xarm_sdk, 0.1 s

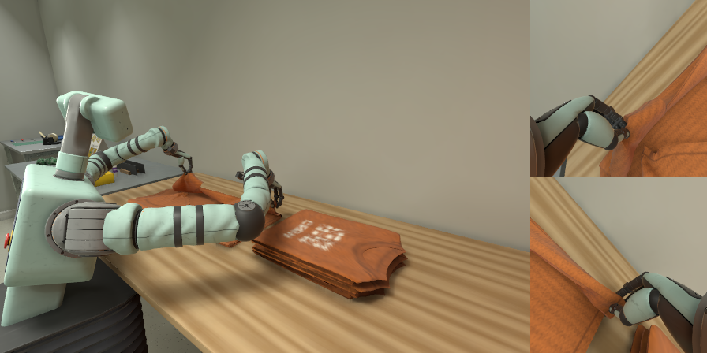R 694 -125 59, 0 0 -100, 98 18 0, 0, tips 14 38 102, 17 50 105, 1 45 103. L 569 332 120, 1 0 -100, -98 -18 -1, 0, tips 15 -36 103, 18 -48 105, 7 -45 104. Base. Camera 89 -864 437, 59 76 -27, 78 -62 -4
right.set_servo_cartesian([694.4, -125.1, 58.9, 179.8, 0.3, 100.3])
right.set_gripper_position(0)
right.move_thumb(13.9, 38.4, 101.6)
right.move_index(17.4, 49.7, 104.8)
right.move_middle(1.4, 45.1, 103.0)
left.set_servo_cartesian([568.6, 331.7, 120.2, -179.5, 0.1, -79.8])
left.set_gripper_position(0)
left.move_thumb(14.9, -35.8, 102.6)
left.move_index(18.0, -47.6, 105.0)
left.move_middle(6.7, -45.3, 103.7)
base.move(0.0, 0.0, 0.0)

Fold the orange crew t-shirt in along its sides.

right.set_servo_cartesian([686.5, -126.7, 54.3, 180.0, 0.3, 100.4])
right.move_thumb(18.5, 69.6, 79.8)
right.move_index(16.4, 22.7, 89.8)
right.move_middle(3.7, 36.1, 97.9)
left.set_servo_cartesian([546.0, 328.0, 108.5, -180.1, -0.1, -79.8])
left.move_thumb(19.2, -70.1, 79.2)
left.move_index(15.9, -20.8, 89.7)
left.move_middle(4.6, -35.1, 98.1)
base.move(-0.1, 0.0, 0.0)
